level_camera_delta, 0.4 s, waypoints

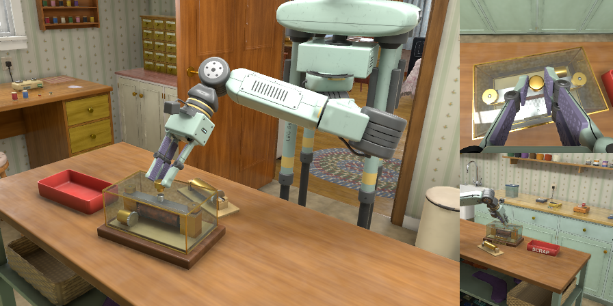R -130 352 763, -42 75 -51, -77 0 63, 23. Base. Camera 1331, 1 36 93, 100 -2 0

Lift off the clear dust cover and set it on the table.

R500484500500500500489
